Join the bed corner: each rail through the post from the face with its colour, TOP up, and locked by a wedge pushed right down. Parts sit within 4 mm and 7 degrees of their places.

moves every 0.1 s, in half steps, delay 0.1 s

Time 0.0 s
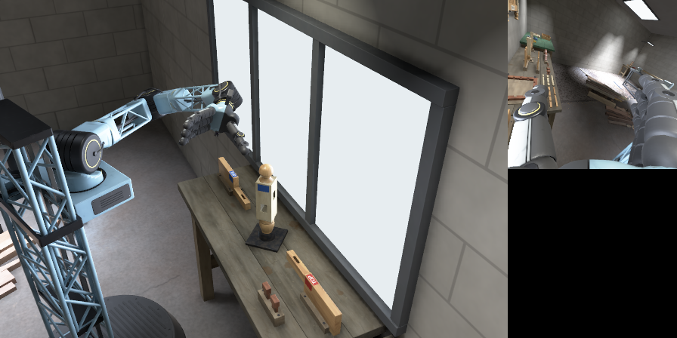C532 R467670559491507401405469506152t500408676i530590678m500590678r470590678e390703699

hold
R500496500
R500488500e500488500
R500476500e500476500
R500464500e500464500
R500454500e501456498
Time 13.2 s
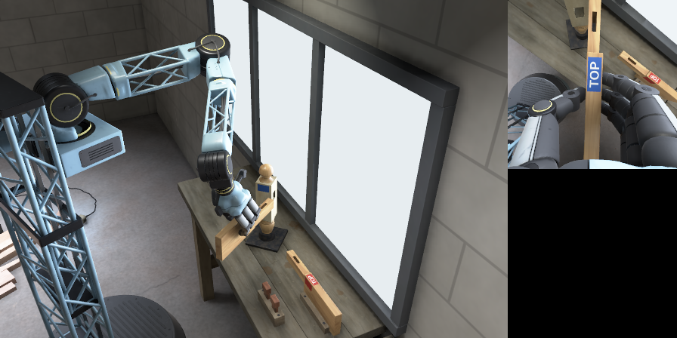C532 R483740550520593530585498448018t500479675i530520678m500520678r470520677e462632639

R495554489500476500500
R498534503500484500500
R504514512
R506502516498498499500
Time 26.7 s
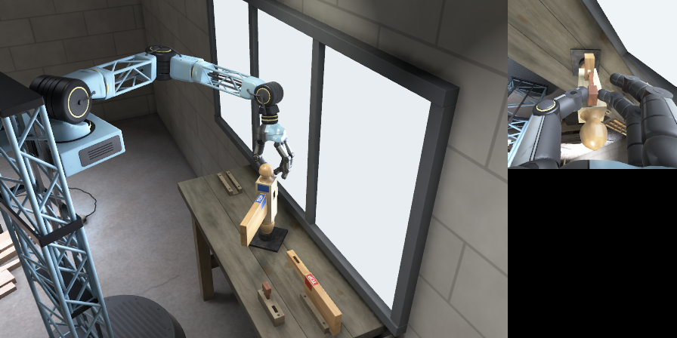C532 R511735622502597475592488463012t500482676i530538678m500518675r470558678e406656693

R497512498e498514499
R500512500
R501512498
R501508498
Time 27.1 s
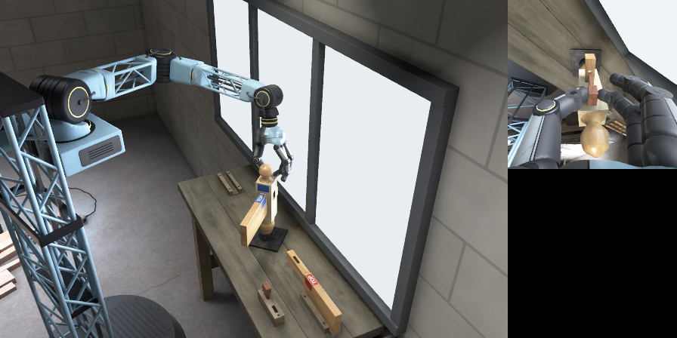C532 R510738621502597475592488463012t500482676i530538678m500518675r470558678e406658692

hold
hold
hold
R500510500
R500524500
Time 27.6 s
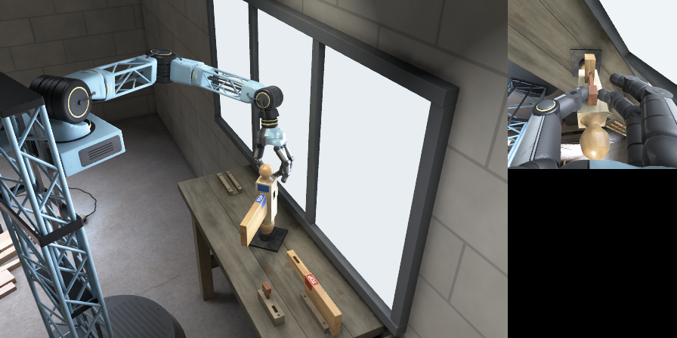C532 R511738621502597475592488463012t500482676i530538678m500518675r470558678e406659692

R498534499
R500538497502498501500e503520495
R501538498e505524493
R501536498e505524493
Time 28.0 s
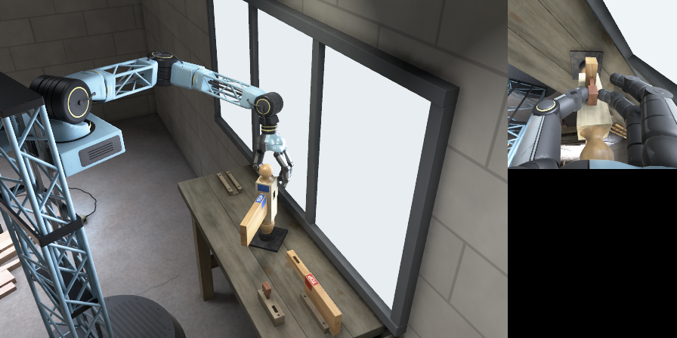C532 R510745621502597475592489464012t500482676i530538678m500518675r470558678e407661692

R501530498
R500524497
R500518497502500501500
R500514500
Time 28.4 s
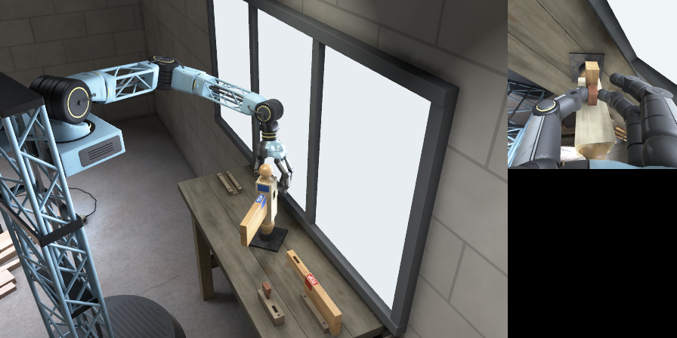C532 R511751621502597475593489464012t500482676i530538678m500518675r470558678e407665691

R500508500
hold
hold
Rt500488500m500505499
Rt500487498m500507498
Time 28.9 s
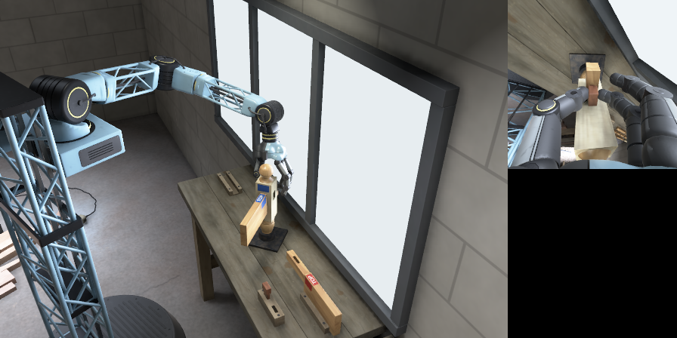C532 R511752621501597476593490464012t500483676i530538678m500518675r470558678e408665690

Rt500489497m500507498
Rt500485498m500511500
Rt500492501m500509504
Rt500496502m500504503
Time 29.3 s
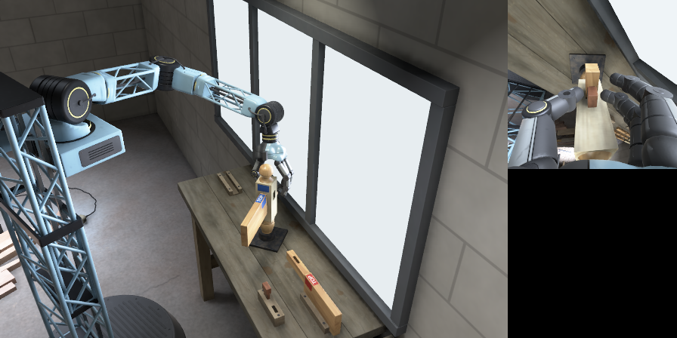C532 R511753621501597476593490464032t500470674i530538678m500526673r470558678e408666690

Rm500500503
Rt500502501m500499502
Rm500500502
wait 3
R500482503t500490500i500502500m500510500r500483499
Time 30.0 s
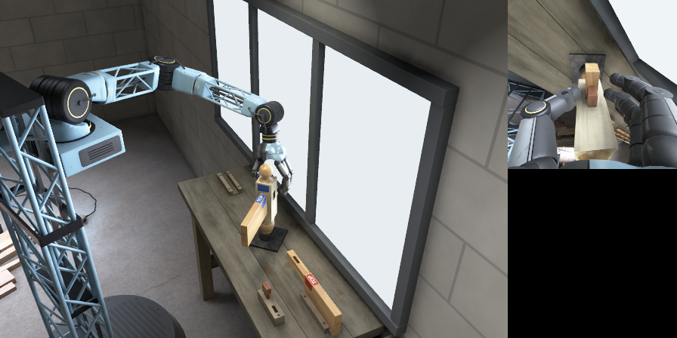C532 R511753621501597476593490464040t500467676i530538678m500531678r470558678e408665690

R500462507t500486500i500506500m500513500r500486499e493484507
R496434509503492500500m500512500r500489500e489466512
R490414507504484501500m500507500e487448515
R486394502510474500500e486426517
